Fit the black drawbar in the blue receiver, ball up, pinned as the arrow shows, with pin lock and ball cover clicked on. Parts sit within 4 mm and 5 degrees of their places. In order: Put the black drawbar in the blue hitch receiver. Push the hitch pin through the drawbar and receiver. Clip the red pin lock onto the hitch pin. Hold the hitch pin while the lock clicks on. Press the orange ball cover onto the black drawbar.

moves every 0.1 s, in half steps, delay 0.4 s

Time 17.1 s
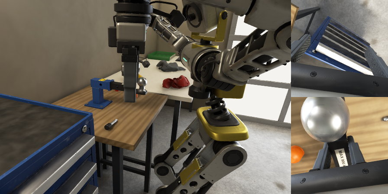C521 R482576474500600500468500405032e504490536 L494531345500600500500500400110e562493327

R453488515
R465488511
R478488506
R485488505
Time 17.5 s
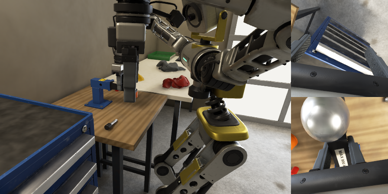C521 R469577479500600500468500405032e502495537 L494531345500600500500500400110e562493327

hold
hold
hold
hold
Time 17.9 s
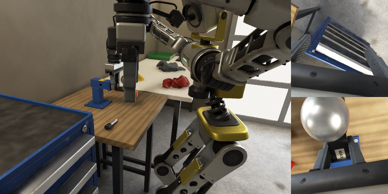C521 R463577481500600500468500405032e501498538 L494531345500600500500500400110e562493327

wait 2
R501498498500500500520 L502516505502494505460
R501496498 L501536513507488509460
R504480502 L500558522511484515460
R501458503502502501503 L498572530514480519476
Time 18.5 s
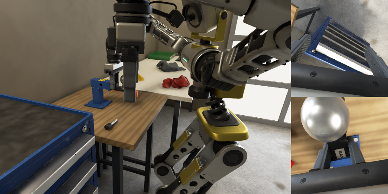C521 R463577481500600500468500405032e501498538 L494531345500600500500500400110e562493327

R502434505506506502500 L497576538517476522500e534562482
R501424513509510504500 L495576543517474522500e542526498
R499444534510514506500 L491572548517474522500
R499472554512516507500 L488568554516474520500
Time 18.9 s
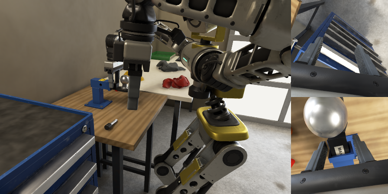C521 R463571481499600500467500406055e502496538 L494542349490599507512508401050e566505322

R501490565517520511500 L485562561512472512500
R501494565520522515500e524496525 L485554561507472503500
R499496549514518512500e518502520 L488538549503478497500
R499498534510512508500e512502514 L492522534502486496500
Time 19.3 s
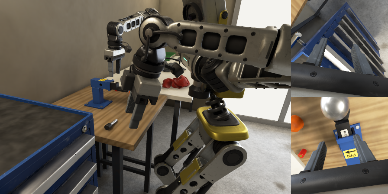C521 R463560487495600507458505409055e507490540 L492558360472595515528523407050e574508322

R500498526508510506500e508502512 L494514524502490496500
R500498526507508505500e505506513 L494512524500490496500
R500500526507508505500e506508516 L492512525500490496500
R500500526506508507500e506510516 L493514523500490496500
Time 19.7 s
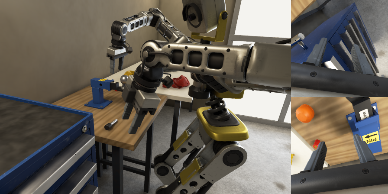C521 R463559498488597519446510416055e511490545 L490567370470594513542525413050e564513319

R501500529508510508500e508508516 L494514526500486494500
R501500539510512508500 L487514540500484494500
R501502550511514509500e511512520 L482516553499482491500
R500502552513516510500e512520524 L479516561499480491500e397548548
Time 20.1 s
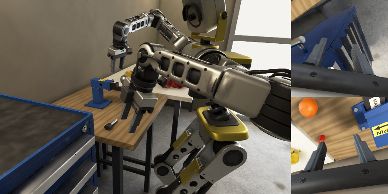C521 R463559504485596525440511420055e513492548 L489569375472595511549524416050e551534317

R500508556516520513500 L475520570498476488500e399522549
R500512563519526517500 L471524579499470487500e395502558
R500524563519526521500e504526521 L465528585500468485500e400492562
R500538556517524522500e499540523 L460532585500468485500e411482563
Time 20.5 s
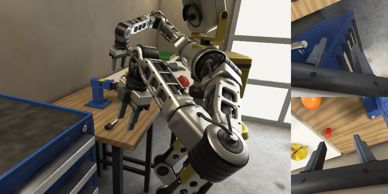C521 R464559513482592534432513428055e515494552 L486573386477597508562521424050e530553326

R500556541516522524500e486538512 L456536585500468485500e421476565
R500566526517522527500e468542498 L452538584502468486500e429472566
R498564516518520525500e462540488 L452538578502470486500e441470564
R495554513515518521500 L454536568502472486500e451484564
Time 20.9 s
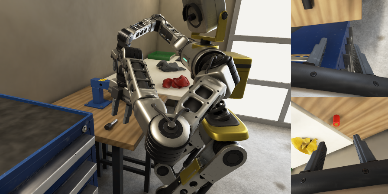C521 R464564526477584549418511443055e516500556 L478579403486599502579512440050e509552340

R491554516509512515500 L463528552502476490500e468500551
R489560521e487546505 L475520535502484494500
R489552526e499548517 L488512519502492496500
R490538524500500500500e504540517
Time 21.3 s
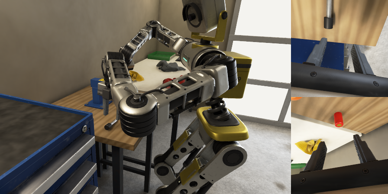C521 R463577531472572563410502457055e509507554 L468586420497600499591503459050e495547354

R494518515
R498506506 L501500498
R499500502
hold
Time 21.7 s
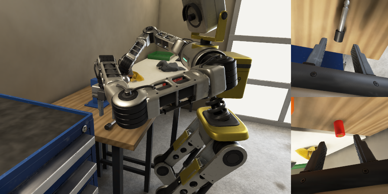C521 R461588536472570565408500460055e508516556 L465589425500600499594500466050e493548360

hold
hold
L500522500
L500544500
L498556499
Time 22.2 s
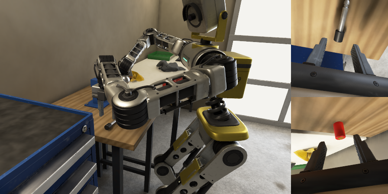C521 R461589537471570565409500460055e508517557 L465589424500600500594500466050e493548359

L497556501
L497542501502498501500
L500524500
hold
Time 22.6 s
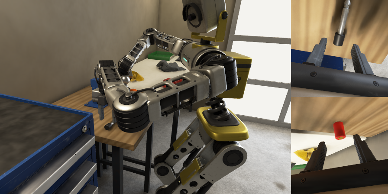C521 R461589537471570565409500459055e508517557 L465597424500600500594500466050e494551359

hold
L500500500500500500460
L500500500500500500460
L500500500500500500462
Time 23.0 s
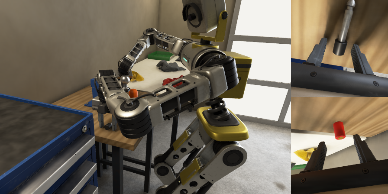C521 R461589537471570565409500460055e508517557 L465603424500600500594500467050e495554359

hold
L500498500
L500486500
L500472500
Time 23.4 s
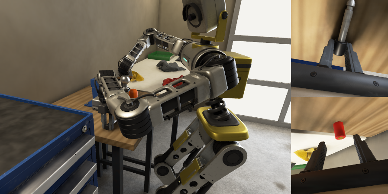C521 R461589537471570565409500460055e508517557 L465603424500600500594500467022e495554359

L500460500
L500454500
L500458500
L499472502
L499486502
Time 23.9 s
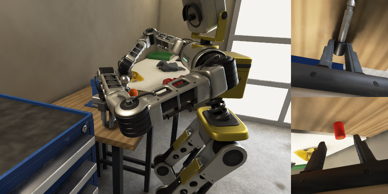C521 R461589537471570565409500460055e508517557 L465598424500600500594500467022e494552359

hold
hold
R496512509e502516505
R489524521e510530517
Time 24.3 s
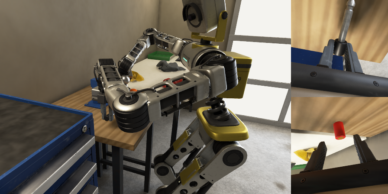C521 R461589537471570565409500460055e508517557 L465592425500600500594500467022e493550359

R484536532e512536518
R483540536e513538516
R486538533 Le499494497
R488530528
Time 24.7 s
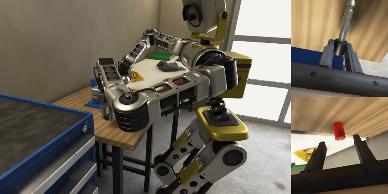C521 R459591539471570565409500460055e509520558 L465592425500600500594500467022e493550359

R490518518
R496512509
R498506504
hold
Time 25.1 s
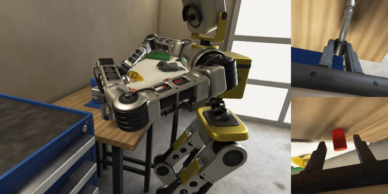C521 R456599546471570565409500460055e511526560 L464592425500600500594500467022e493549359

hold
R500500500500500500460
R500500500500500500460
R500500500500500500460
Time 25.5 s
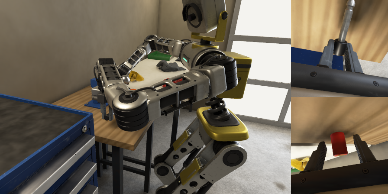C521 R456601547471570565409500460055e511527561 L465592425500600500594500467022e493549359

R500500500500500500475
R501498498
R504490491
R508480482
R513470475
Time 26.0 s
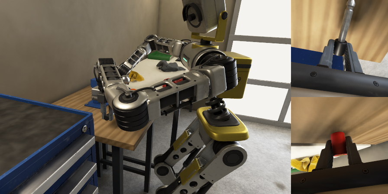C521 R456601547471570565409500460025e511527561 L465592425500600500594500467022e493549359

R514466471
R510472476
R507482483
R504490491
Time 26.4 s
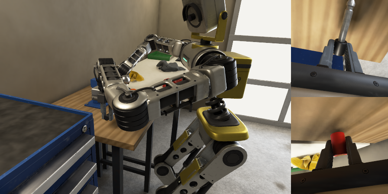C521 R457597544471570565409500459025e511525560 L465592425500600500594500467022e493549359

R502496496
hold
hold
hold
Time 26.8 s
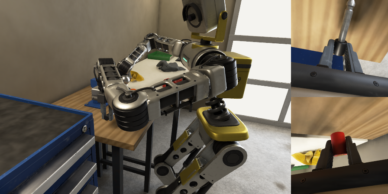C521 R459593540471570565409500459025e510524560 L465592425500600500594500467022e493549359

hold
R501500503
hold
R500500500
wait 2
R499498497492500503500 L488492514502500501500
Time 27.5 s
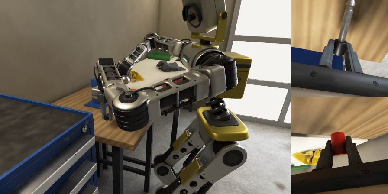C521 R459593540471570565409500460025e510524560 L465592425500600500594500467022e493549359

R499496493482500506500 L472482530505500504500
R498492490474500511500 L454472548507500509500
R496488488469500513500 L442468560509500510500
R497488486464500513500 L434464570510500513500
R496488483462500512500 L432462574510500513500
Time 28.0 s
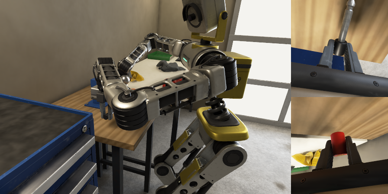C521 R459592539470574561409496460025e512524561 L462590428499600502594502467022e492548362

R496488483464500513500 L433462572512500514500
R495488481464500513500 L438464571512500514500
R495486481464500513500 L451470566508500512500
R497486481462500514500 L468478560506500507500
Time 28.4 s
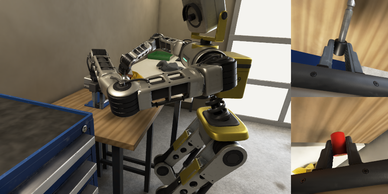C521 R458590536462583541410477463025e522525568 L449583442491599508594511467022e486544375

R497486481462500514500 L486486548503500503500
R495486481462500512500 L498492536e498486530
R494486478464500513500 L500498520
R496486479464500513500 L501498507
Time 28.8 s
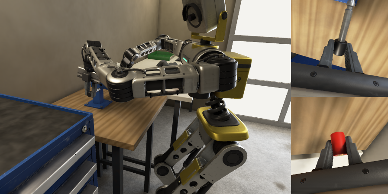C521 R457587532454587518413459472025e533527573 L438577456484598514593520468022e484540388

R495484476462500512500
R494482472462500512500
R494480467461500510500
R495480461462500508500
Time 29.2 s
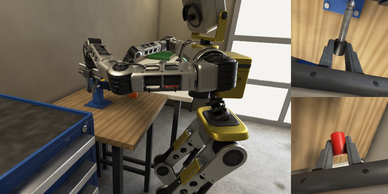C521 R456584528445583495418445486025e542529576 L438576461483598514593521468022e484538393

R492482458462498508500
R493484454461498510500
R494486458461500510500
R495488461464500509500
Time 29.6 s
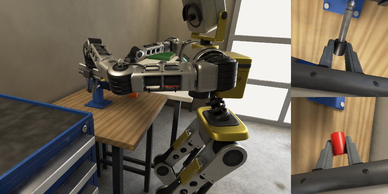C521 R455580521439574472422437503025e547531577 L438576461483598514593521468022e484538393

R493490460472498506500
R491492455483498504500
R488494456493500501500e465492496
R490496461497500501500e464492493
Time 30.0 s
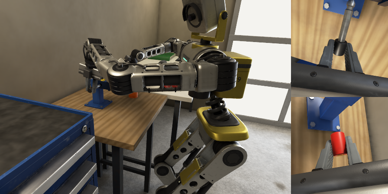C521 R453577512434559453427435520025e548531577 L438576461483598514593521468022e484538393

R495498476e478494495
hold
R500498500
hold
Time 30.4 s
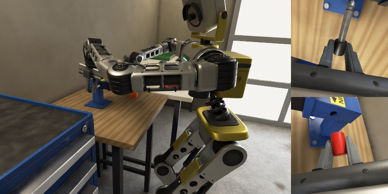C521 R451576503434554448428436525025e542530576 L438576461483598514593521468022e484538393

hold
L501498507
L505500515
L507500520502500501500
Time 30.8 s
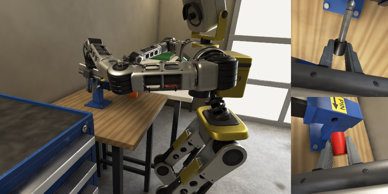C521 R450576502434554448428435525025e541530575 L438576461483598514593521468022e484538393

L507500520
L507498525
L511498531
L514498538
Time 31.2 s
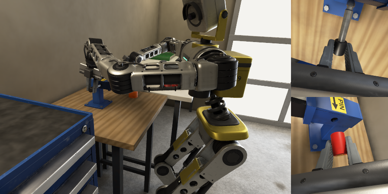C521 R450576502434554448428435525025e541530575 L439576464483597515593521468022e484538395

L513500540
L513500540
L511498535
L509498525
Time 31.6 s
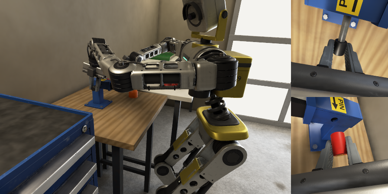C521 R450576502434554448428435525025e541530575 L441576470483597515593521468022e484538400

L506498516
L503500508
hold
hold
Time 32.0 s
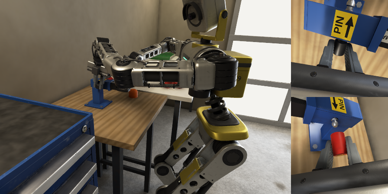C521 R450576502434554448428435525025e541530575 L444576477483597515592521468022e485537406

L502500501500500500514
hold
L500500500
hold
L499500497
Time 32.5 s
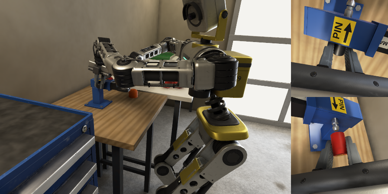C521 R450576502434554448428435525025e541530575 L444576478483597515593521469025e485537407

L495500487
L491500475
L491502470
L493502475
hold
